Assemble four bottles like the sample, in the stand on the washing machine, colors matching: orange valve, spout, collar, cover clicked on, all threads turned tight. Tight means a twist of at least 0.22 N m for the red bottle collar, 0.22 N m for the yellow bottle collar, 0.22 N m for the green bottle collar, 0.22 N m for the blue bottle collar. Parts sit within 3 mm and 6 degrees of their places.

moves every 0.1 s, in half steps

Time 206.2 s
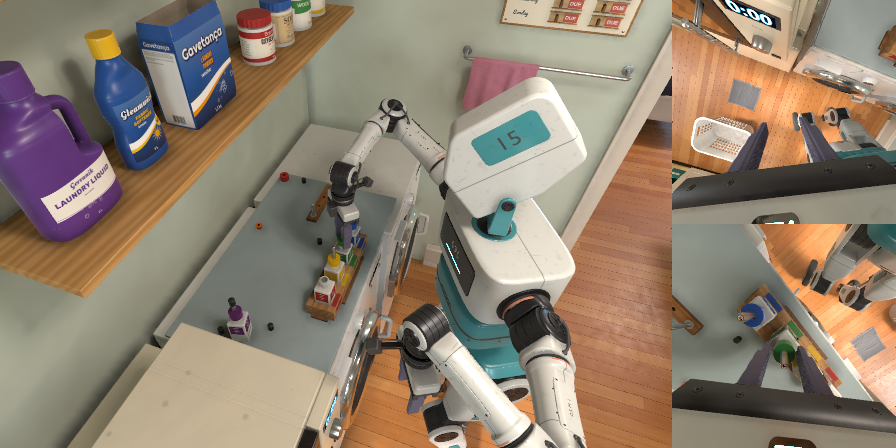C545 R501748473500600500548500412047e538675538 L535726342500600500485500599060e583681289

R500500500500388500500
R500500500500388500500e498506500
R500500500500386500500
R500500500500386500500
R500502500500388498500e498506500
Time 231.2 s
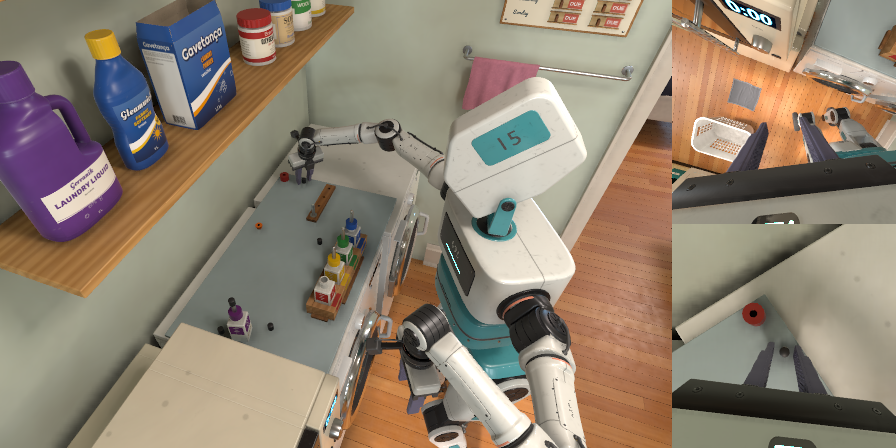C545 R460778586485595527588500547036e539697544 L535726342500600500485500599060e583681289

hold
hold
hold
hold
hold
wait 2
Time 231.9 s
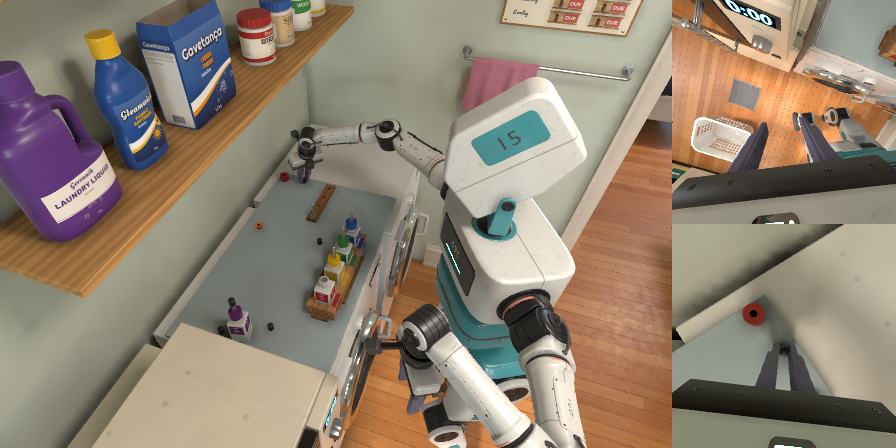C545 R460778586486595527588500547017e539697544 L535726342500600500485500599060e583681289

R500476490500496500500
R499450476500490500500
R500434445500476500500
R502430416500464500500
R507430398500460498500
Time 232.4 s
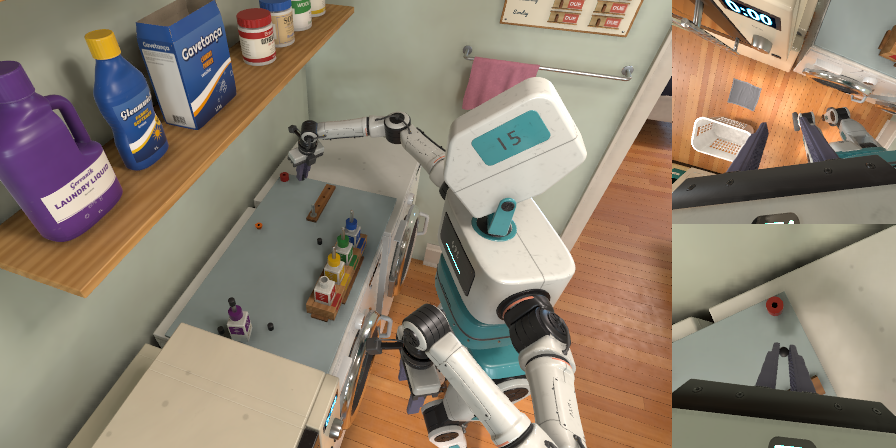C545 R460765574480595525578500562017e547692549 L535726342500600500485500599060e582681289

R513436391500458498500
R519440389498458498500
R525444388498458498500
R529448387500458498500
R535452386500460498500e515492505
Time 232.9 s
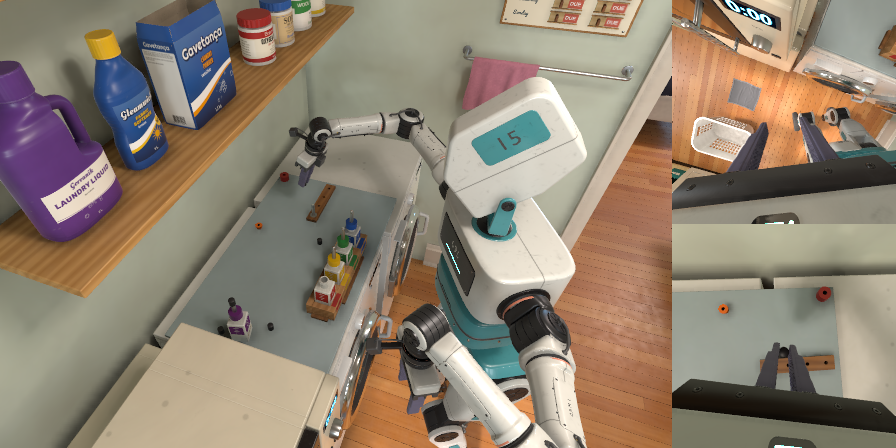C545 R465748544472595516548500588017e556691553 L535726342500600500485500599060e582681289

R539454387497460497500e509488502
R543456388497462497500e502490500
R547460387498462498500e500490498
R551462387500462498500e495482495
R555462388500464498500
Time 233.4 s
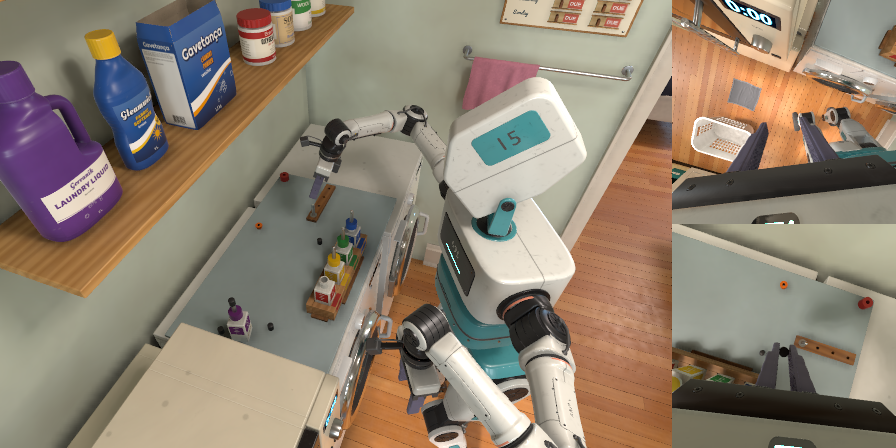C545 R477735513468595505513499599017e557688553 L535726342500600500485500599060e582681289

R558466389497466497500
R560470389497466497500
R562472390499466496500
R560476399500468498500
R554484410498472498500e479466480
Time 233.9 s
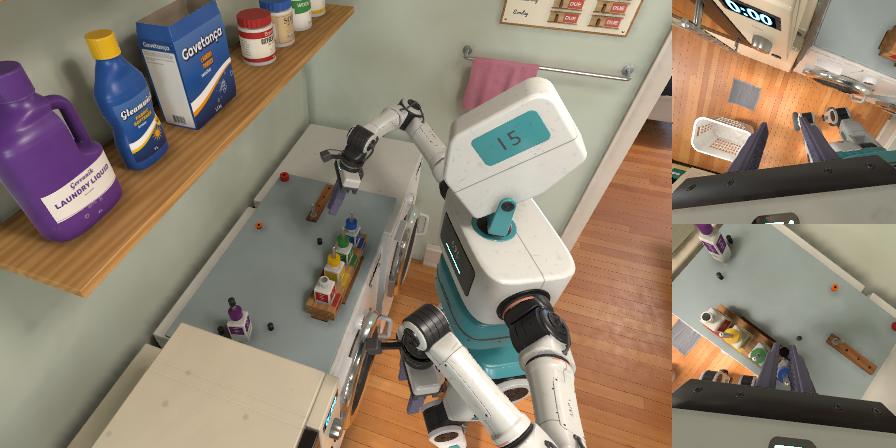C545 R492727486469595496485499599017e552681549 L535726342500600500485500599060e582681289

R543496433497480497500
R528504457497488497500
R514504479498494498500
hold
hold
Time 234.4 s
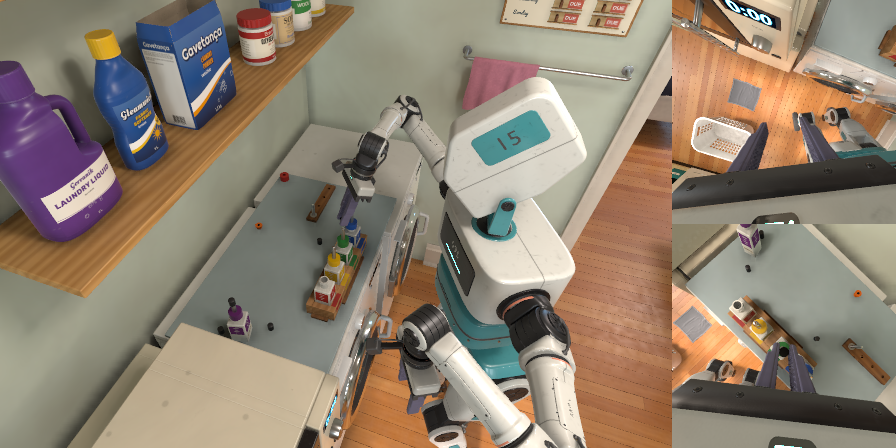C545 R500726473470595491472500596017e549677547 L535726342500600500485500599060e582681289

hold
R500518500
R500534500
R500538502
R500534502
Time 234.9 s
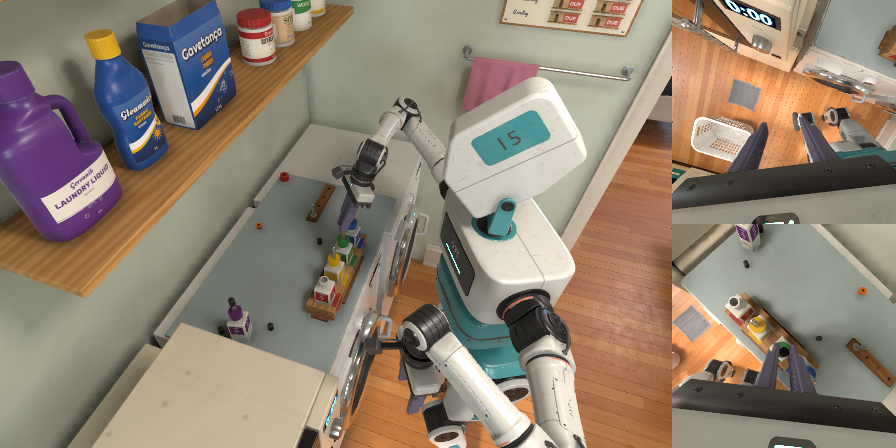C545 R500733473470595491472500596017e549679547 L535726342500600500485500599060e583681289

R500530500
R500526500
R502526500
R502534500
R500536500
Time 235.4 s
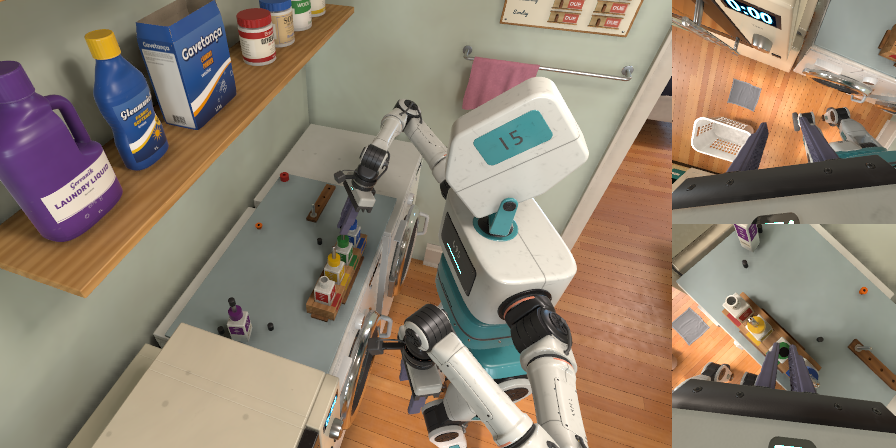C545 R500736473468594491472500596018e550681548 L535726342500600500485500599060e583680289

R502534502
hold
hold
R502520502
R502510502
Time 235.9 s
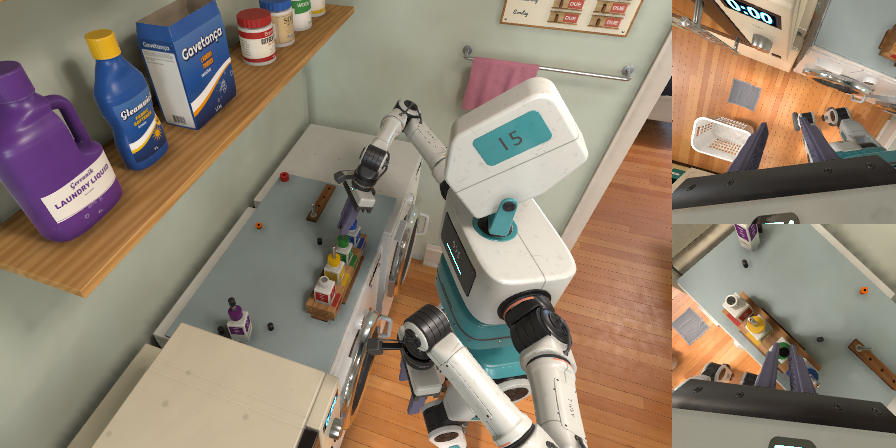C545 R500736473468594491472500596017e550682548 L535726342500600500485500599060e583681289

R502502500
R502494500e496486493
R502492502
hold
hold
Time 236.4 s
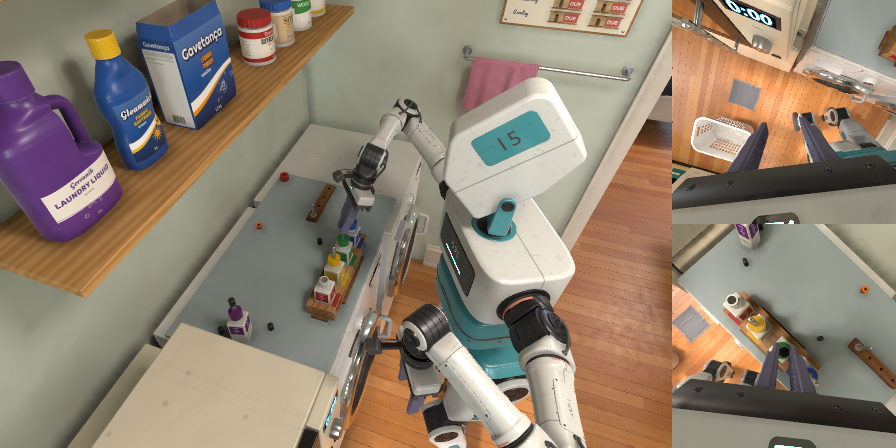C545 R500735473470595491472500596017e550680548 L535726342500600500485500599060e583681289

hold
R500504500
R500508500502500498513
hold
hold
hold
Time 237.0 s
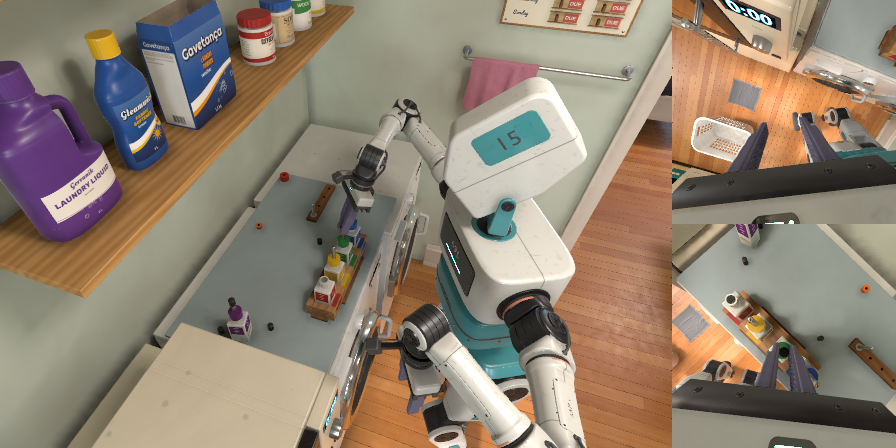C545 R500736473470595491472500596017e549680548 L535726342500600500485500599060e583681289

hold
R500500500500500500500
R500496500500500500516
R500478500
R498460500
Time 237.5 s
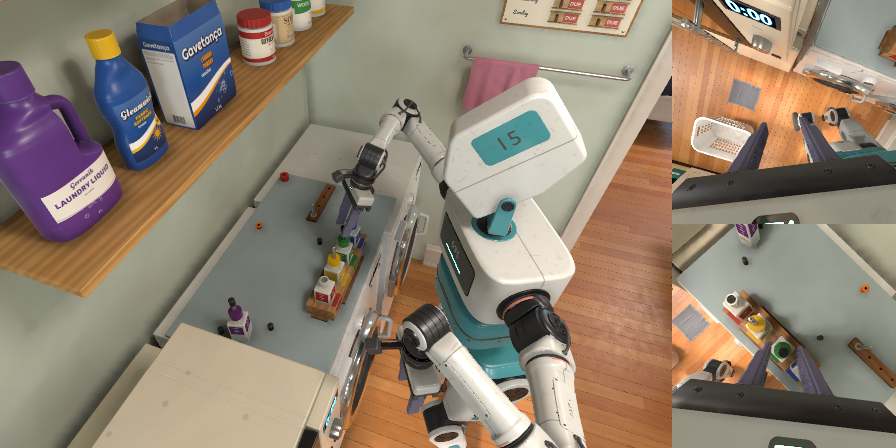C545 R500734473471595491472500596046e549680548 L535726342500600500485500599060e583681289

R483460508500506500500
R465474520500512502500
R436500536499522504500
R415524549499530504500
R404538556501532504500e487506495
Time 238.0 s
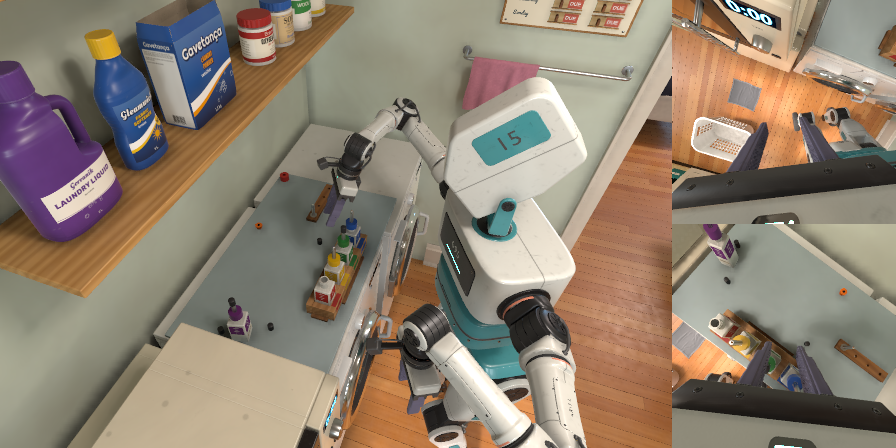C545 R487730481468595496487500599046e548680547 L535726342500600500485500599060e583681289

R402544556501534504500e481500490
R404548558501534506500
R404552558501534506500
R406554557501534506500
R406556555502532508500
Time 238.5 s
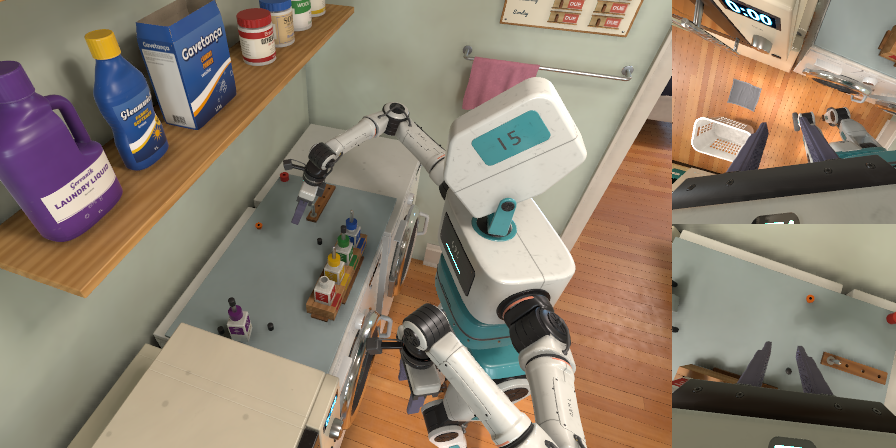C545 R460744497465594507519500598046e540681542 L535726342500600500485500599060e583681289

R406558555502532508500
R408558555501532506500
R408558555501532506500
R411558552501532506500e445520446
R418556548503528505500e448522442
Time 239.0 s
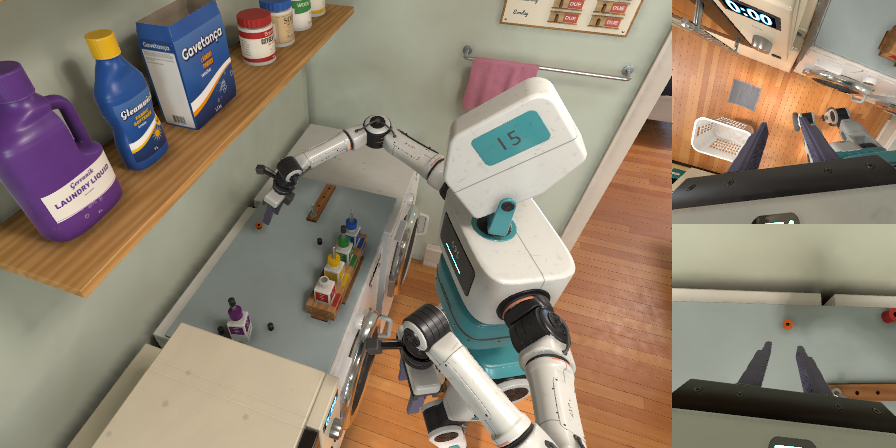C545 R435760512466592519548500588046e526686530 L535726342500600500485500599060e583681289

R429550542503524505500
R449538529501518506500
R465524518501512504500
R483510508
R494504501
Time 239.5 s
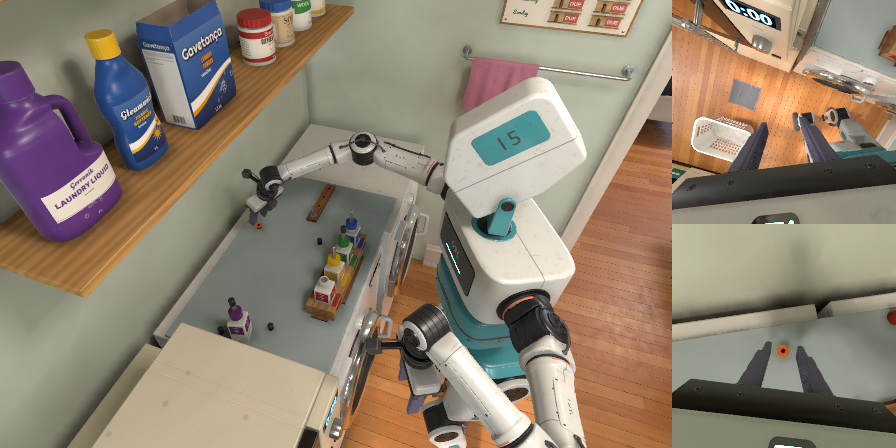C545 R423769520467591525561500579046e517692519 L535726342500600500485500599060e583681289

hold
hold
R500514500500502502500
R498528502
R498532502
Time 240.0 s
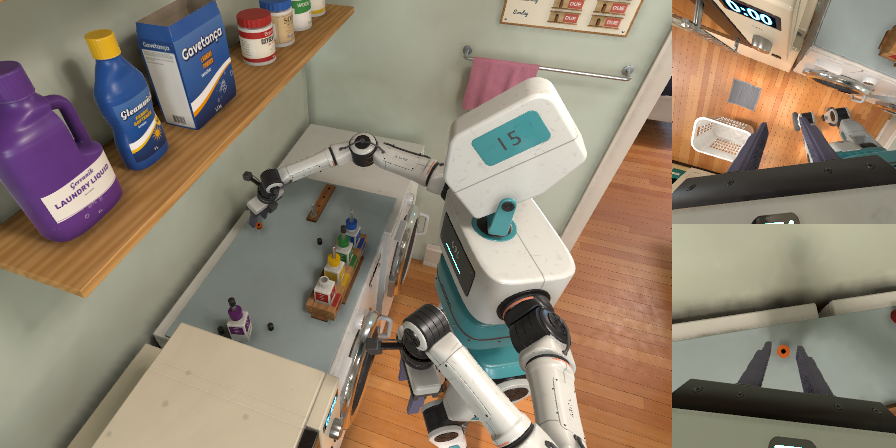C545 R423772520467591526561500579046e517694519 L535726342500600500485500599060e583681289

R500530500
R500524498
R500518500
hold
hold
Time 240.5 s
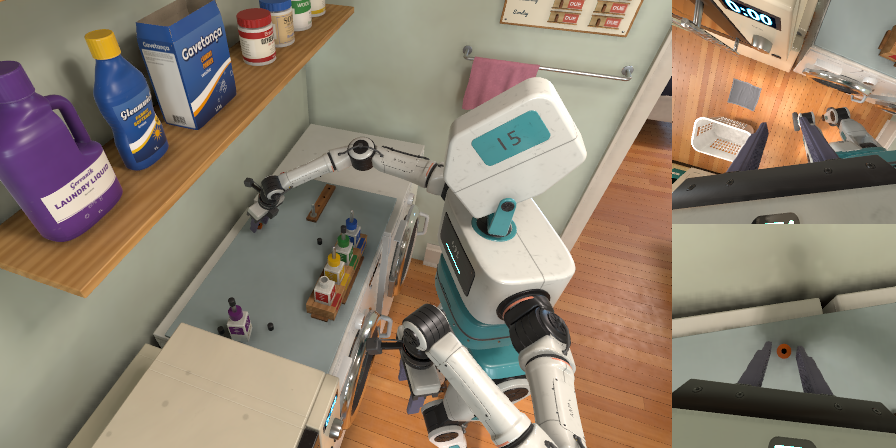C545 R423778520467591526561500579046e516696518 L535726342500600500485500599060e582681289

R500498500502500500460
R500500500502500500460
R500500500500500500460
hold
R500500500500500500462
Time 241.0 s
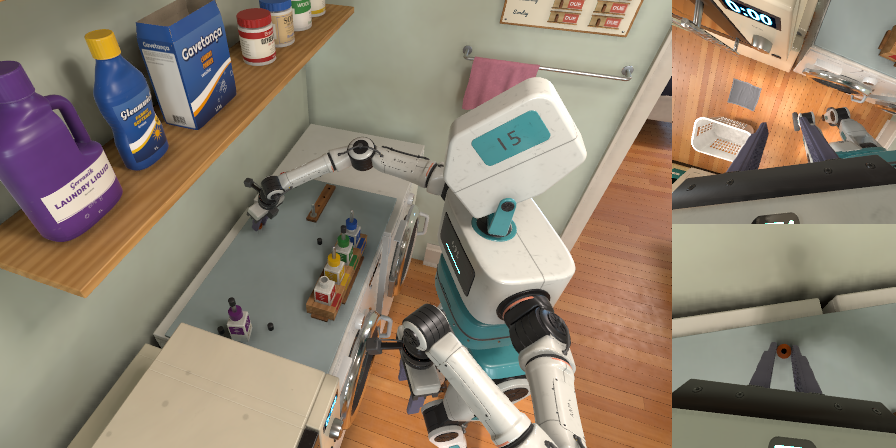C545 R423778520467591526561500579028e516696518 L535726342500600500485500599060e582681289

hold
hold
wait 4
R505478493500496500500
R512456481500492500500
R532442458498484500500
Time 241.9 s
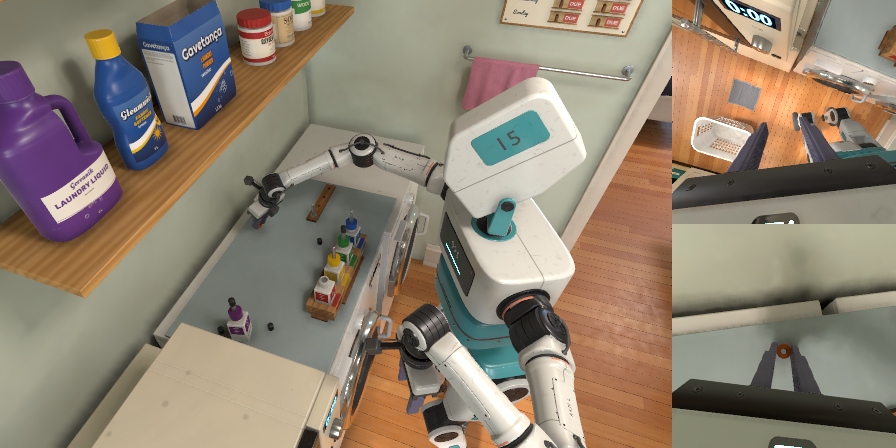C545 R424773518466590526559499581025e517693520 L535726342500600500485500599060e582681289

R551440432498474500500
R562442419500468500500
R565448414500466498500
R566452410500466498500e528468525
R568454407500464498500e522470516
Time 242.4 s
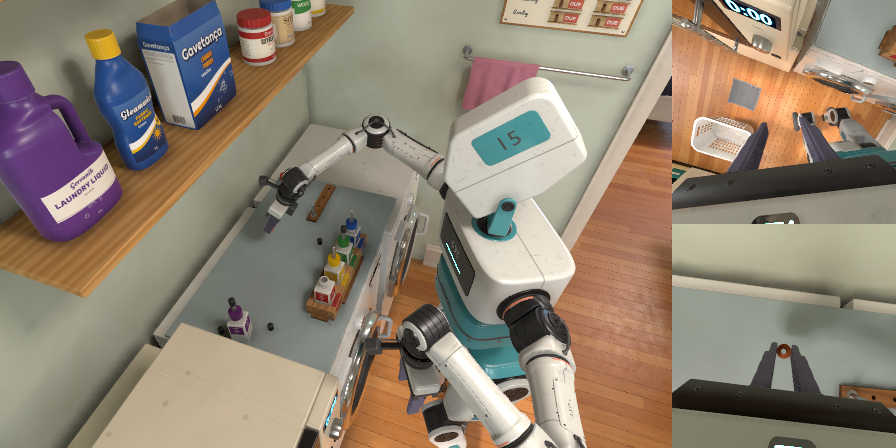C545 R438759499459590515536500593025e527683531 L535726342500600500485500599060e582681289

R572458407499464496500
R572462407499464496500
R571464405500462498500
R571466405500462498500
R573468404500462498500e500476490
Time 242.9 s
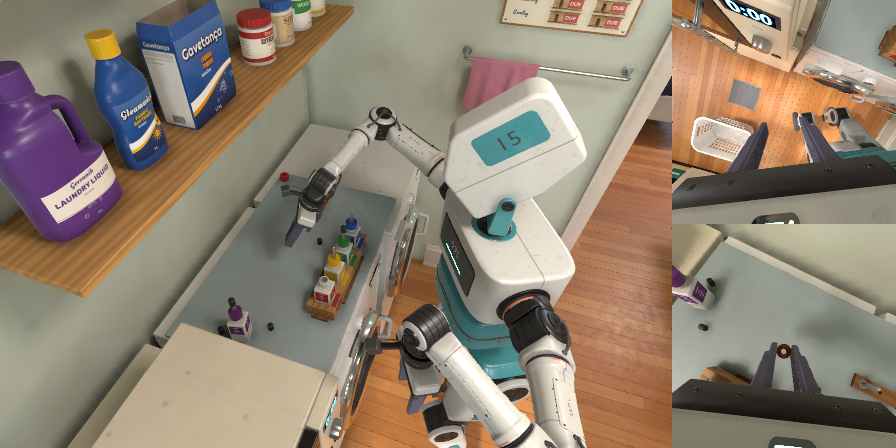C545 R459746470457590499498500600025e530678532 L535726342500600500485500599060e582681289

R573472402500462498500e494474483
R575478402500462498500e489478478
R573484404500462498500e486480472
R569492411500464500500
R561500421500470498500
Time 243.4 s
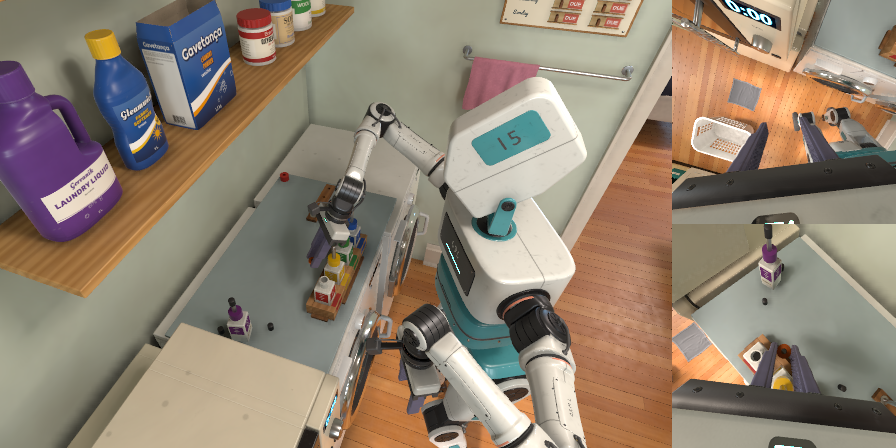C545 R479741444460590485463499593025e527671526 L535726342500600500485500599060e582681289

R543508444498478498500
R527512465498486498500
R513510485
R503504495500498500500
hold
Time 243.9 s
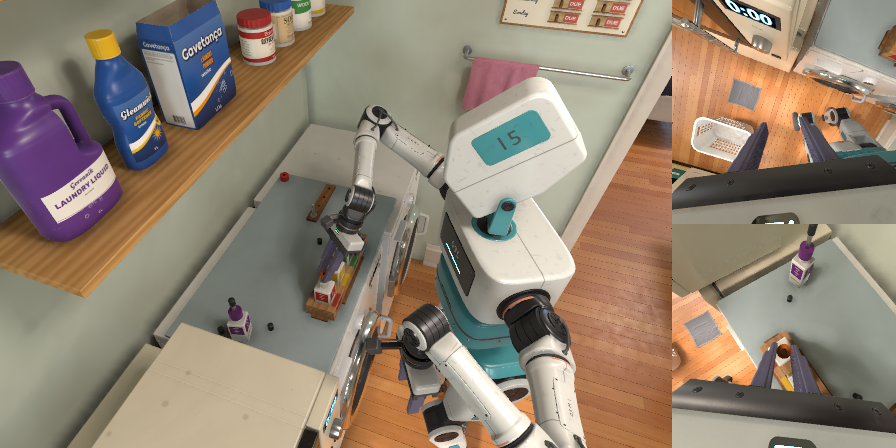C545 R486743435463591480453500588025e524671522 L535726342500600500485500599060e582681289

hold
R498510500
R498522500
R500524500
R500518500
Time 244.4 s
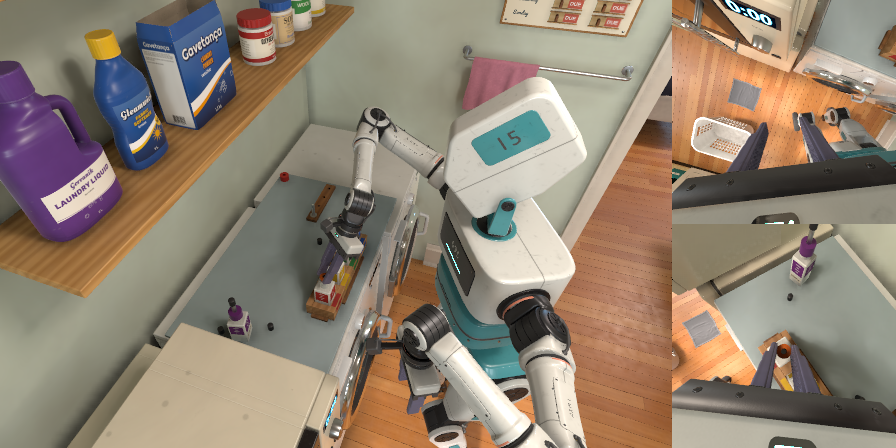C545 R486746435463591480452500588025e523673521 L535726342500600500485500599060e583681289

R500510500
hold
hold
R500506500
R500500502502500498511
hold
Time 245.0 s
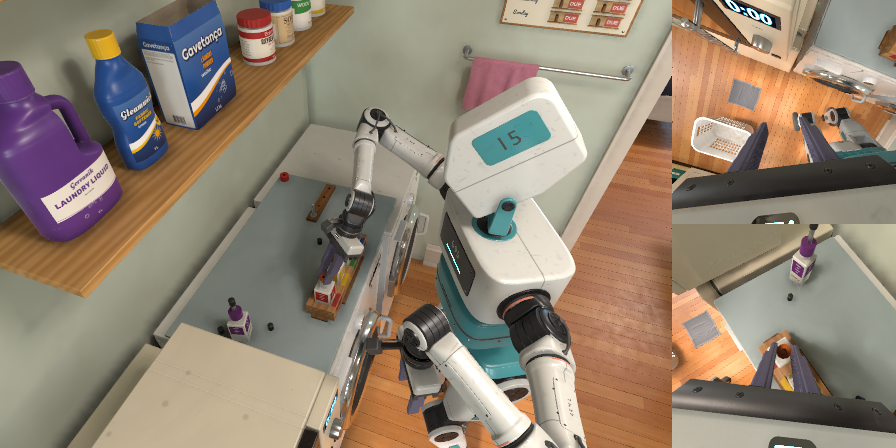C545 R486746435463591480452500588025e523673521 L535726342500600500485500599060e583681289

R500500500500500500500
hold
hold
hold
R500498500
R500490500
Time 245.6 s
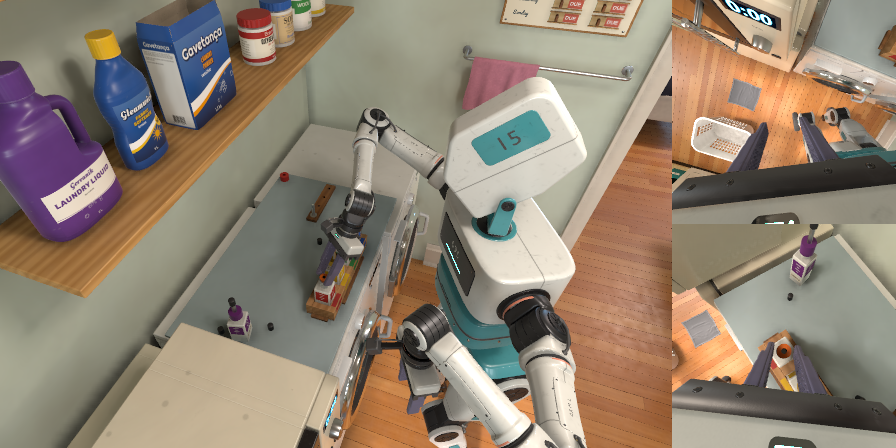C545 R486746435463591480452500588036e523673521 L535726342500600500485500599060e583681289

R500482500e506486501
R500480500
R500484500500500498471
R500492500503500493500
R498496500508500488500
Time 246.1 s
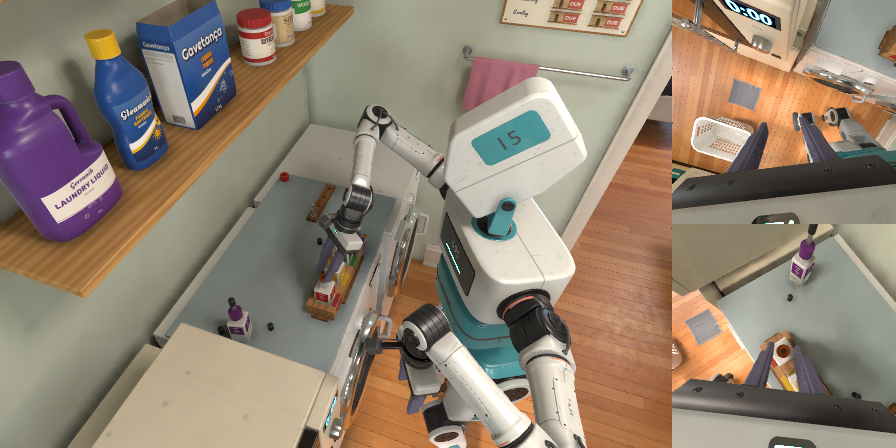C545 R486742435466592481452500588036e524671521 L535726342500600500485500599060e583681289

R500498500512500481500
R502498500513500475500
R502500500514500472500
R502504502516500472500
R504506501515500476500
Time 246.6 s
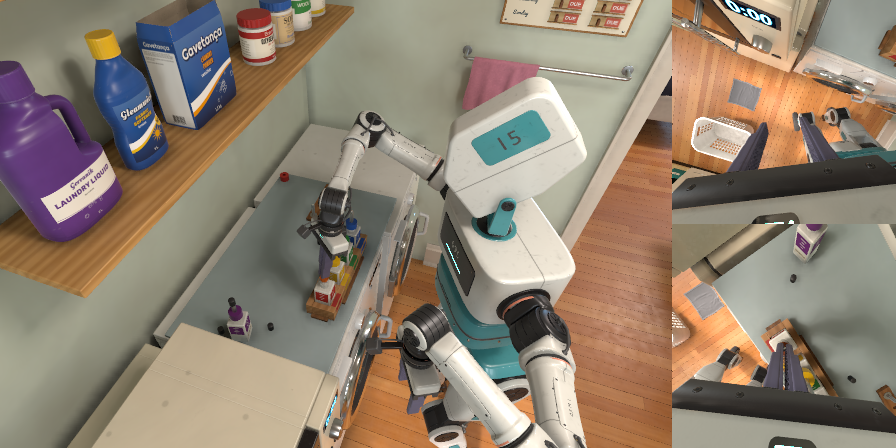C545 R487742435490599495452500588004e519670511 L535726342500600500485500599060e582681289

R504506499510500481500
R502506500507500486500
R500506502506500490500
R500510500503500495500
R500516500
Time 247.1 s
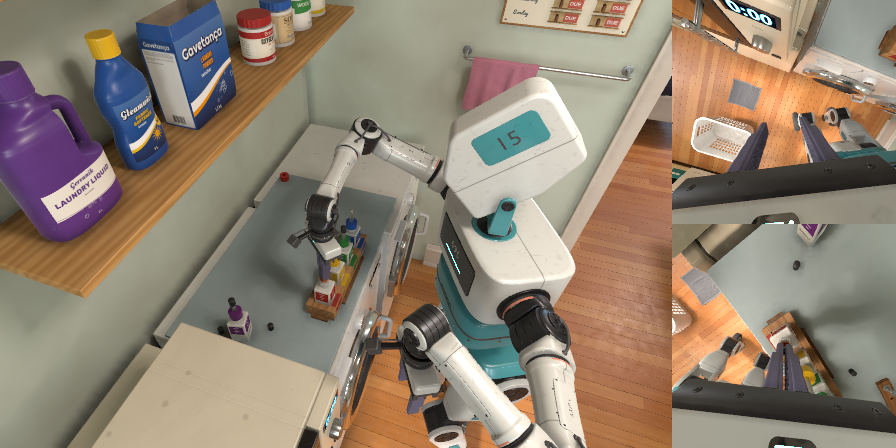C545 R487744435500600500452500588004e516671504 L535726342500600500485500599060e582681289

R498520500
R498524502e500502500
R498530502
R500536502
R500542502
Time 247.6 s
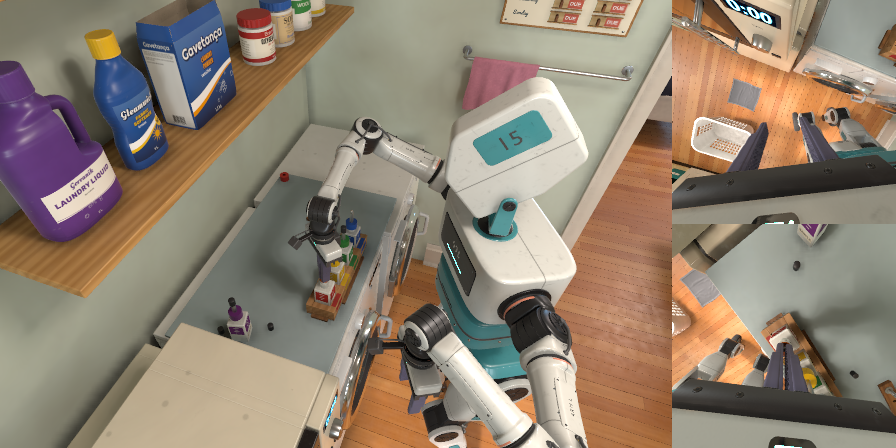C545 R487746435499600499452500588004e516671504 L535726342500600500485500599060e583681289

R500546502
hold
hold
hold
R501516504
R499490506502500498530
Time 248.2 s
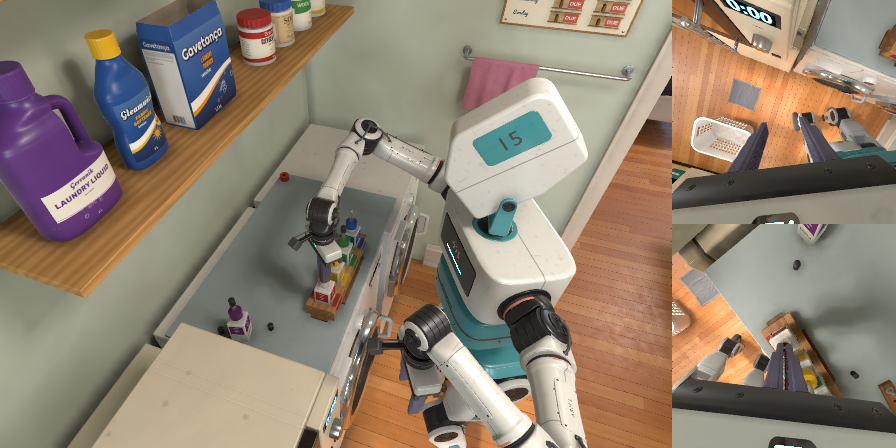C545 R487746435500600500452500588004e515672504 L535726342500600500485500599060e583681289

R497452515500504498500
R498420527498508500500
R493426555500516500500
R487448581500526500500e533482556
R483476602500532500500e538494570
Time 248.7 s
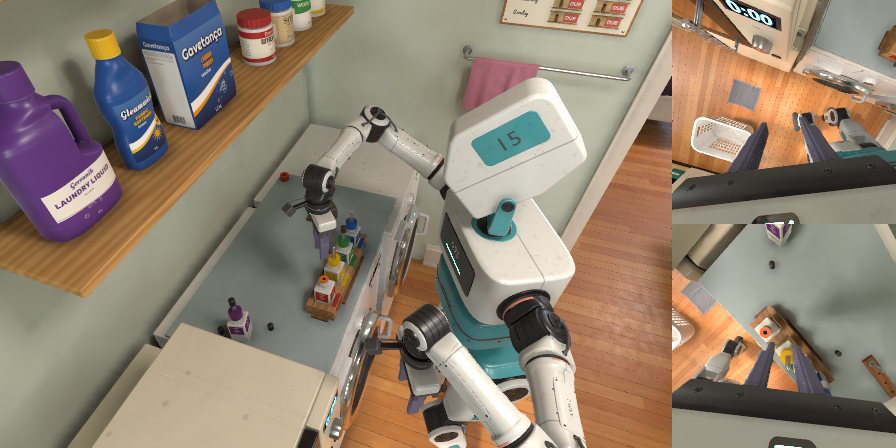C545 R485730450500600499467500594034e521667513 L535726342500600500485500599060e583681289

R483494612500534500500e538510574
R482508616502534500500e538520572
R482518614502534500500e539524565
R483526612502534500500e540528561
R483532610502534500500e539532555
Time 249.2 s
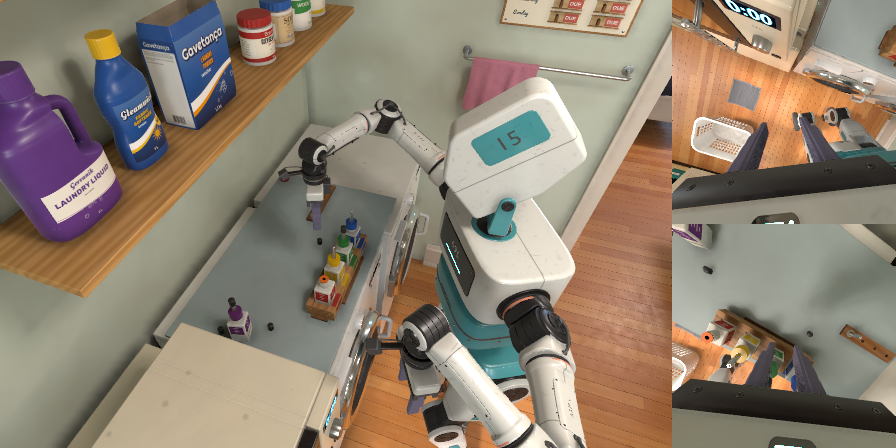C545 R481733478500600500496500600034e533672533 L535726342500600500485500599060e583681289

R483536610502534500500e537532549
R485540608502534500500e536532543
R484544606500532500500e535532537
R484546606500532500500
R484550604502532500500
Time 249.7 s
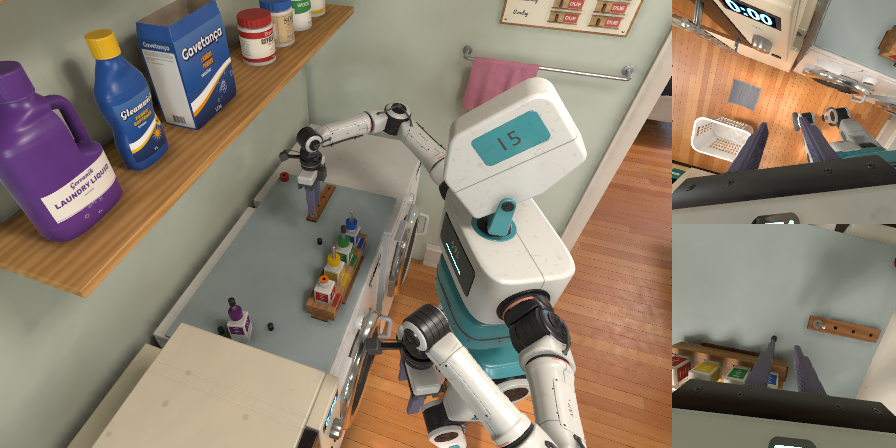C545 R476745509500600499528501596034e543682544 L535726342500600500485500599060e583681289

R485554600502530502500
R487552589502528502500
R488546576502524500500
R492536555502516500500
R493524534500510502500
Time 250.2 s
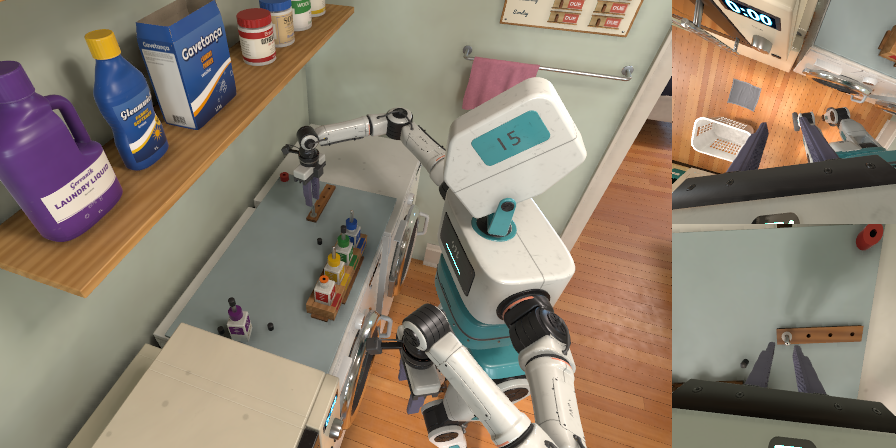C545 R473758531501600500550500586034e546688548 L535726342500600500485500599060e583681289

R497512515
hold
hold
R500500500
R500504500
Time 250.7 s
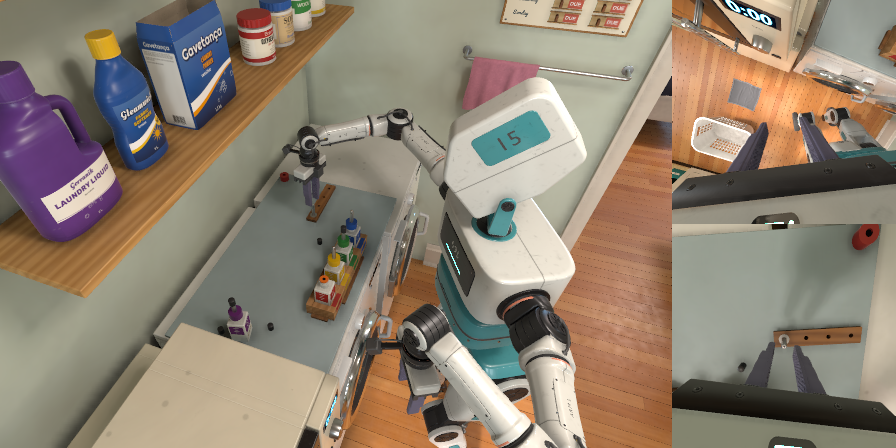C545 R473760533500600500552500585034e546689548 L535726342500600500485500599060e583681289

R500522500
R500542500e498500498
R500552500e493504497
R498550498
R500540500
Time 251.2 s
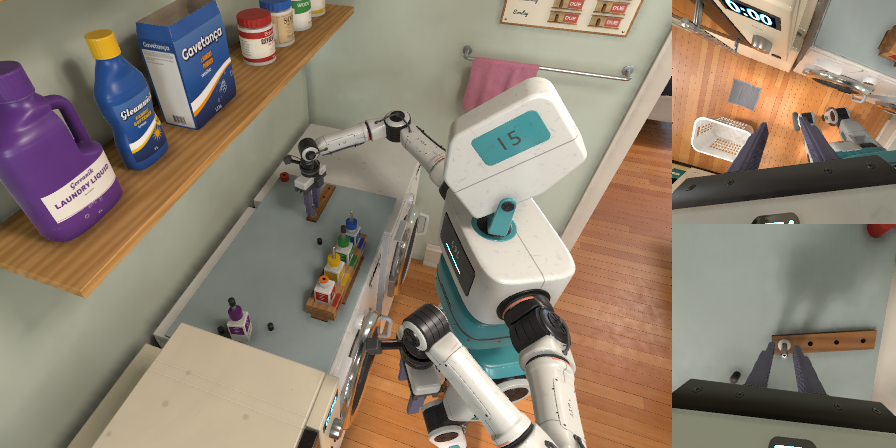C545 R473772533500600500552500585034e545690548 L535726342500600500485500599060e582681289

R500526500
R500514500
hold
hold
R500500500500502500466
hold
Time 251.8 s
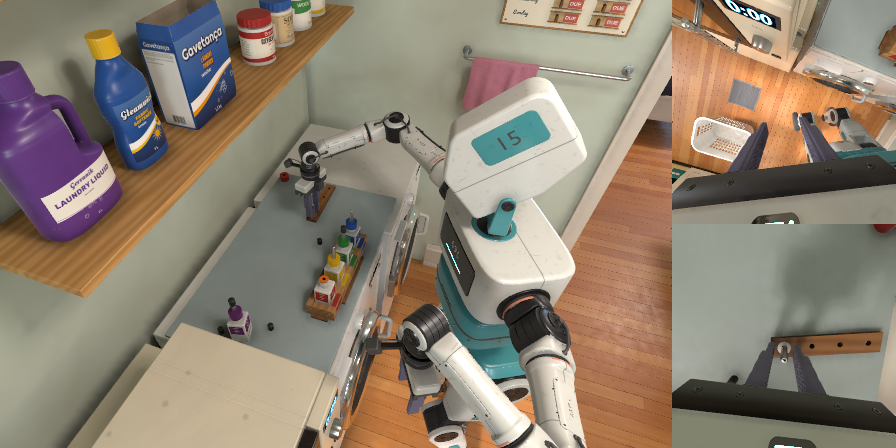C545 R473774533500600500552500585034e545691547 L535726342500600500485500599060e583681289

hold
hold
hold
hold
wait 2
R500476498500498500500
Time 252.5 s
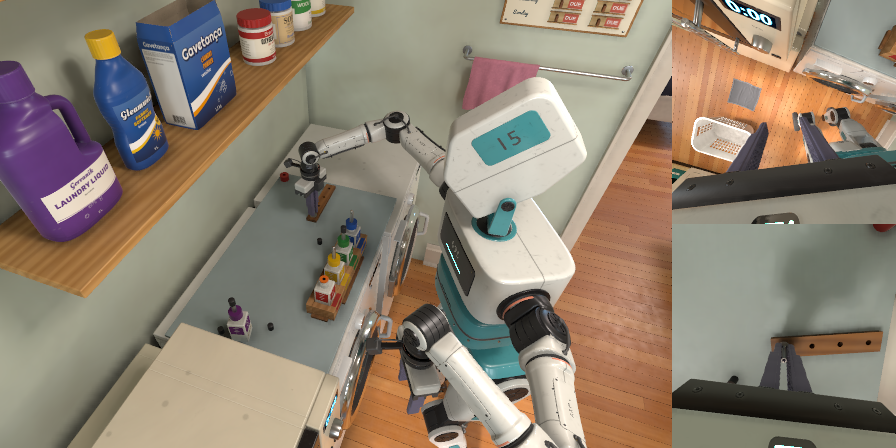C545 R473774533500600500553500585010e545691547 L535726342500600500485500599060e583681289

R501452494
R506434470500492500500
R509426447500486500500
R511424428500480500500
R512426415500476498500e482468483
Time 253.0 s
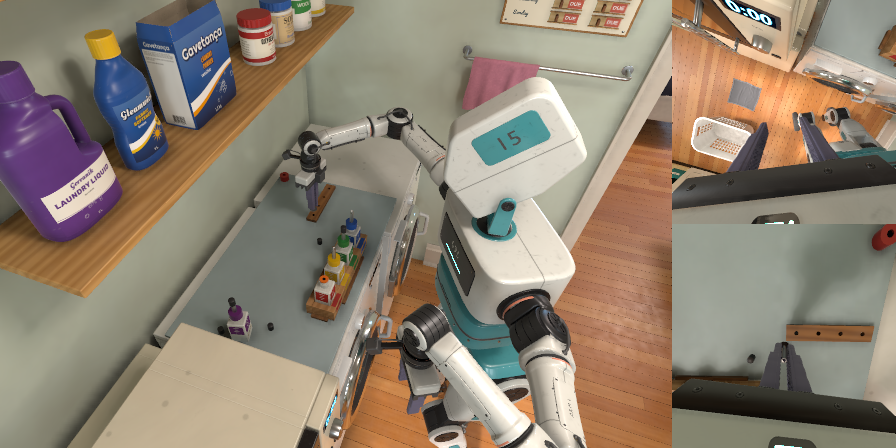C545 R474756523499600500544500590010e546687547 L535726342500600500485500599060e582681289

R513430409500474498500e477466478
R513434407500474500500e476466476
R514440405500474500500e476464473
R516442402500474498500
R515446400498474498500
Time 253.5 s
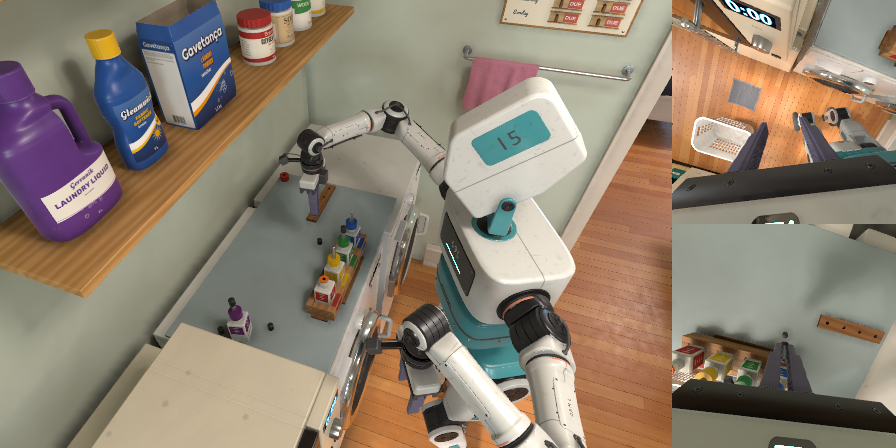C545 R478740499500600501522499598010e539677540 L535726342500600500485500599060e582681289

R515450399498472498500
R514456397500472500500e467462450
R516462394500470500500e468462446
R515466392498470500500e466466440
R515474392498470498500e465472434
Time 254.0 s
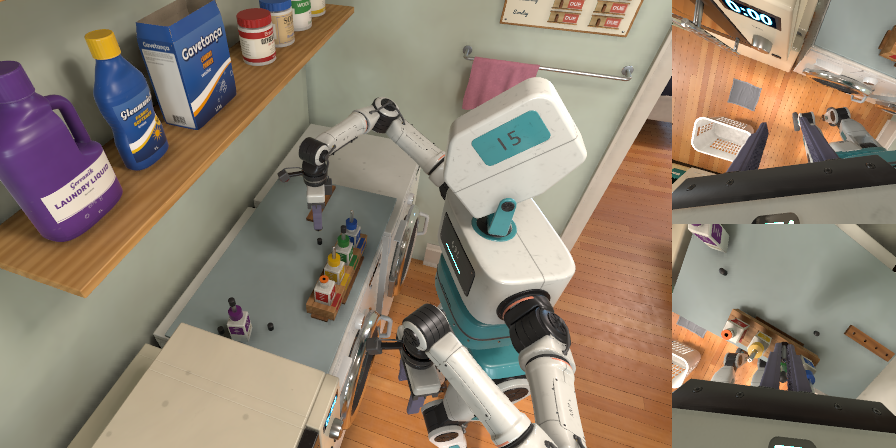C545 R482726467500600501492499600010e529667525 L535726342500600500485500599060e582681289

R515488390498470498500e464480430
R517500390498470500500e466486428
R516514402498474500500e469494435
R511526420500478500500
R507528445498484500500
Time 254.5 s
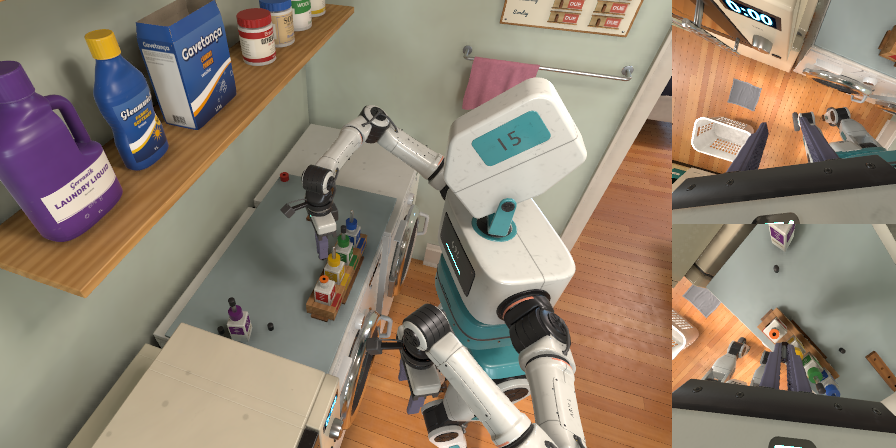C545 R486727441501600501468500595010e520664506 L535726342500600500485500599060e582681289

R505524468498490500500
R503512485
hold
R498500500
hold
hold
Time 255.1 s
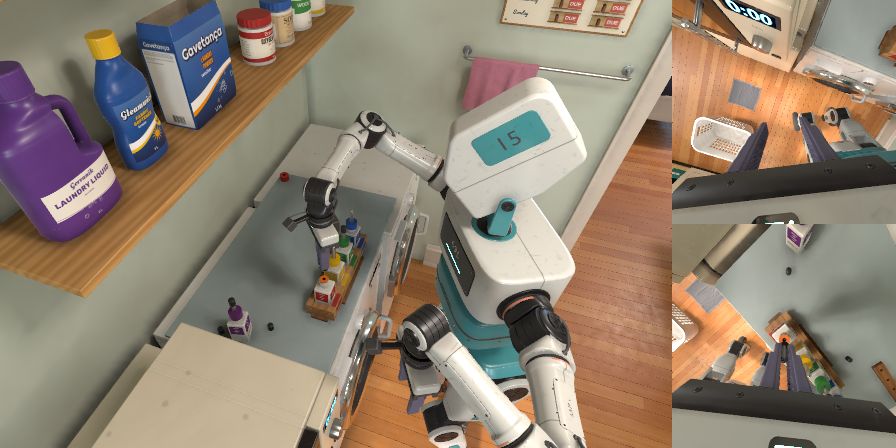C545 R487731435500600500462500592010e518665503 L535726342500600500485500599060e583681289

hold
R500514502
R498530502
R498538500
R500538500
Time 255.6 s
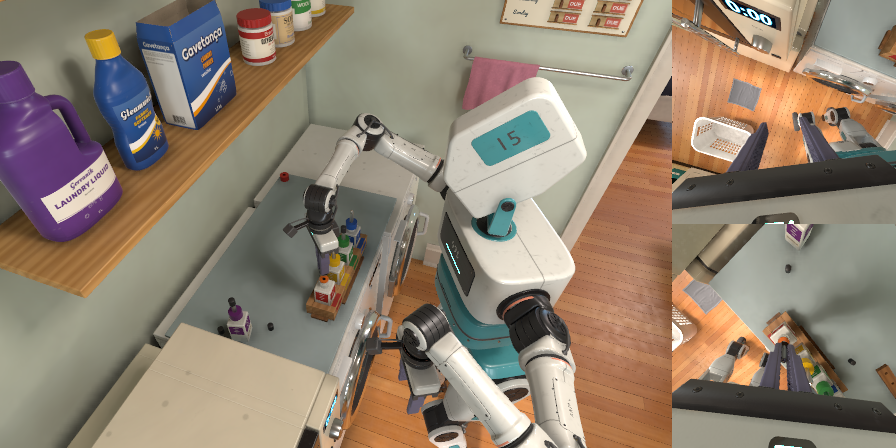C545 R486738435500600500462500592010e517668504 L535726342500600500485500599060e583681289

R500532500
R502526500
R502520500
R500516500
hold
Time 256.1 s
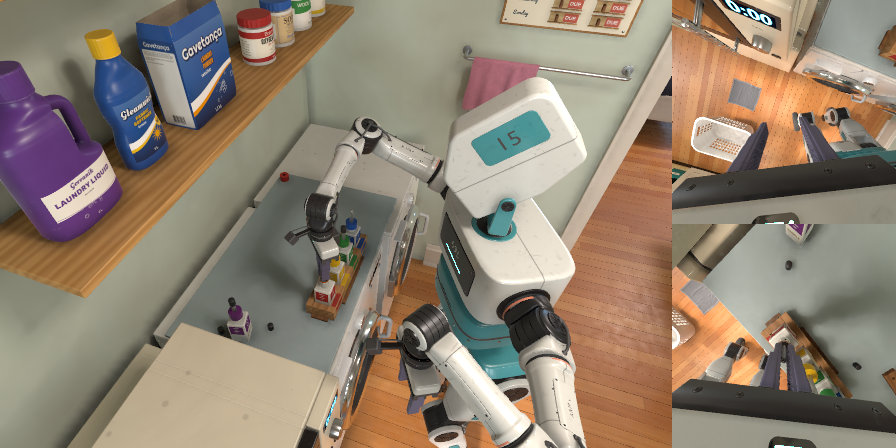C545 R487744435500600500462500592010e516671504 L535726342500600500485500599060e583681289

R500502500
hold
hold
R500502500500500500516
Re502492498
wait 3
